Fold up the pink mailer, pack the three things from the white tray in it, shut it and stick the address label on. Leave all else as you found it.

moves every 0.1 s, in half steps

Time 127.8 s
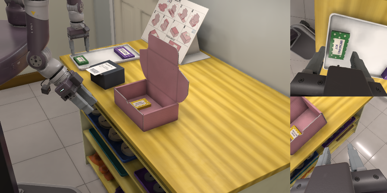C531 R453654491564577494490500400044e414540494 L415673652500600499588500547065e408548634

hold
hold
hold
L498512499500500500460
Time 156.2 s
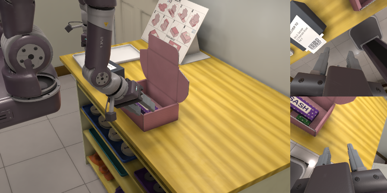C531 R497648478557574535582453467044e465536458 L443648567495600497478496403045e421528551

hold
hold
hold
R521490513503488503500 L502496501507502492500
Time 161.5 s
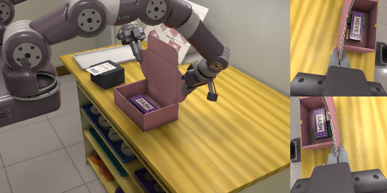C531 R532650511468579553586500551006e499559463 L492650577531579447414500449007e434561571

L498498499500500500497
hold
R497498497502502501500 L496498499500498500500
R493498496502516501500 L491498495501484498500
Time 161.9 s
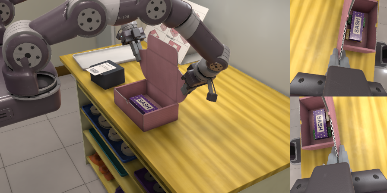C531 R531650511470578554587500549006e499559463 L492650577533579448415500447006e434560571

R485498493501532498500 L486498491501470498500
R478498491501542498500 L481498486501458498500
R473498491503550497500 L481498481501448496500
R470498495503556497500 L480498477501444496500
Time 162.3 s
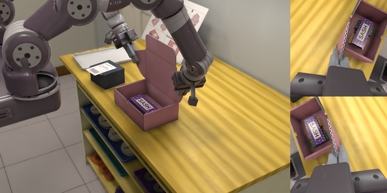C531 R527650509492578562599498516006e495549461 L488650574551578463438502421006e430550569

R467500498503558497500 L479500472501442496500
R468500502505558497500 L482502471499442496500
R467502504504558499500 L487502469499442497500
R468502507505558497500e455488528 L489502467499442496500
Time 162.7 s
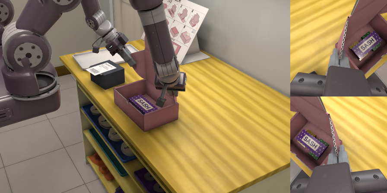C531 R521650509521576561596496471006e486542463 L485650569564576489479504402006e427542560

R468502509508558496500 L491504468500442494500
R469502511509558499500 L496504467499442491500
R472502514509558497500 L500502468499444489500
R474506517510556495500 L501506471500444487500
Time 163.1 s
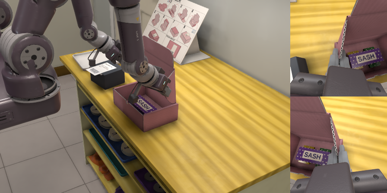C531 R515652511549572550573497432006e475542471 L484651562567572519524503403006e427543545

R476506517513552492500 L501508471500446485500
R477508514516546488500 L500510473502454482500
R478512510518536485500 L499514477505464477500
R480518502520520477500 L493520483512480470500
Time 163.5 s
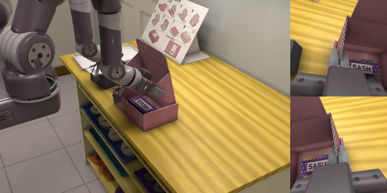C531 R510654513569561539549501413006e466549484 L484654558568560543553500415006e433549531

R482524496523506467500 L487524488517496466500
R483528495523498461500 L487528489522502463500e570604491
R485530493521496461500 L486530491524504464500
R488530492520494464500 L490532493524506466500
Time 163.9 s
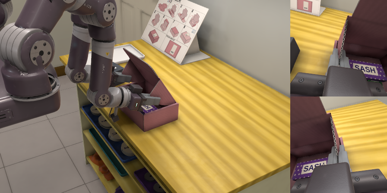C531 R508661511582533546549501413006e463570489 L481660556580533550553500415006e443570528

R487524494516494469500 L490524493520506471500
R490512497510496482500 L492512493510504482500
hold
hold
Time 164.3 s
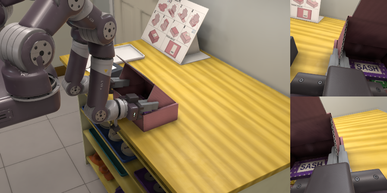C531 R507663510584521550551500414006e463583489 L479663555584521550551500414006e442583527

hold
R497498501500500500511
hold
hold
hold
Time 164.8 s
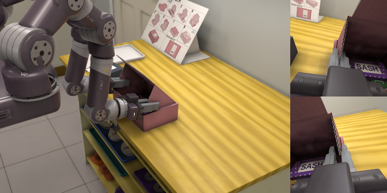C531 R507663510584521550551501414017e462583489 L480663555584521550551500414006e442583527

R490496493497498501500
R472492483497496503500
R457488471493490508500
R445484461488476517500
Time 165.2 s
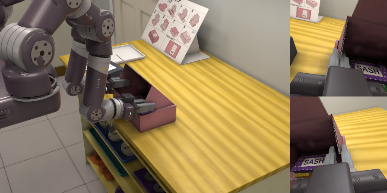C531 R501662507581526552554500416017e462580488 L480663555584521549551500414006e442583527

R464478455482464517500
R504466449475454511500
R532454445475450507500
R539436451470444503500
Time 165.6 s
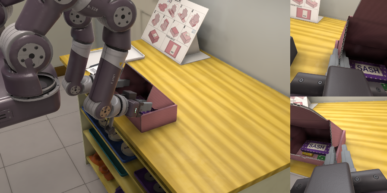C531 R499656498562542567574495433017e480563463 L480663555584521549551500414006e442583527

R536414465462438500500
R528396484457436497500
R520382502456438494540
R512388521458440495540
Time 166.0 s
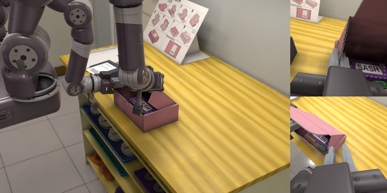C531 R506633493526564572597481482035e475529448 L480663555584521550551500414006e442583527

R505404537461442498540
R491440562467446504535
R473474590475450513500
R459496609481452519500
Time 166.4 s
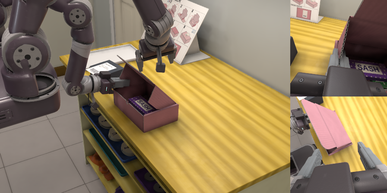C531 R504620506495581558595486527092e470517457 L480663555584521550551500414006e442583527

R451504613483452522500
R454510605484464524500
R462518593485484527500
R467522584485496529500
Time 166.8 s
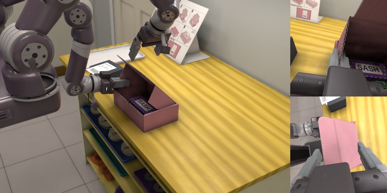C531 R495623529467584543586509551092e474526475 L480663555584521550551500414006e442583527

R468524582484500531500
R472536569488502525500
R477552552493502517500
R477554526
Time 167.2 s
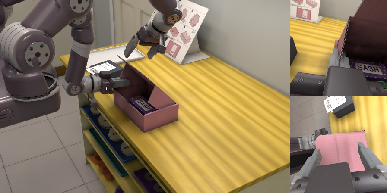C531 R490630543452581534582529549092e478542488 L480663555584521550551500414006e442583527

R475542500504502499500
R476536488
R482536490503500497497
R489538494504500495500
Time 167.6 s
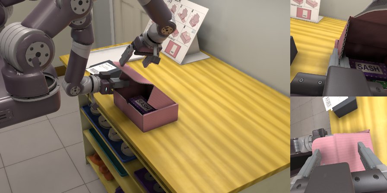C531 R485640543451580535582529549092e478544489 L479663555584521550551500414006e442584527

R494540498506500489500
R498534499510500482487
R499528502514500477474
R503520503517500474500
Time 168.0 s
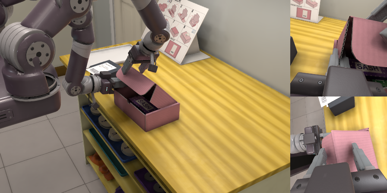C531 R485646543460582540585517550064e477545489 L480663555584521550551500414006e442584527

R505518504517500472485
R509516505515502471500
R507516504512502475490
R509512505511500478490
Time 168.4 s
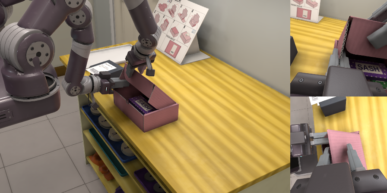C531 R487649544477583550586493550040e474542488 L480663555584521550551500414006e442584527

R507510504509500486496
R505508504505500491500
R502506501
hold
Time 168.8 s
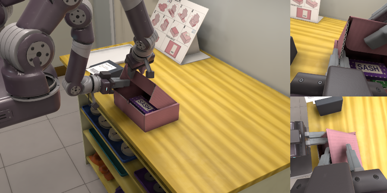C531 R488650545483583554585485550037e473542488 L480663555584521550551500414006e442583527

hold
L498498499500500500511
hold
hold
